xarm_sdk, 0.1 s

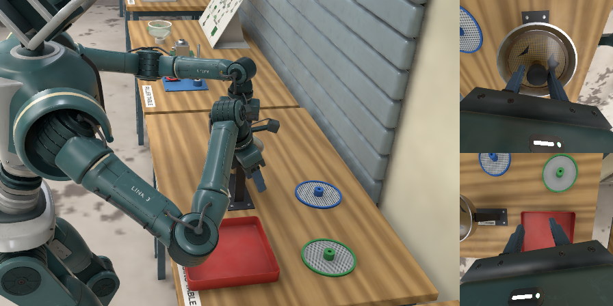R 477 -206 209, 40 2 -92, 5 -100 0, 51. L 541 59 168, 0 0 -100, -91 42 1, 46. Base. Camera -26 -1187 941, 35 78 -52, 93 -37 6
right.set_servo_cartesian([477.0, -206.3, 209.1, -179.8, -23.6, 3.1])
right.set_gripper_position(390)
left.set_servo_cartesian([541.1, 58.7, 167.6, 179.7, 0.0, -114.5])
left.set_gripper_position(357)
base.move(0.0, 0.0, 0.0)

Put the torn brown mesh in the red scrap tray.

right.set_servo_cartesian([477.2, -206.5, 209.6, -179.8, -23.6, 3.1])
left.set_servo_cartesian([540.4, 57.9, 167.6, 179.7, 0.0, -144.5])
base.move(-0.1, 0.0, 0.0)
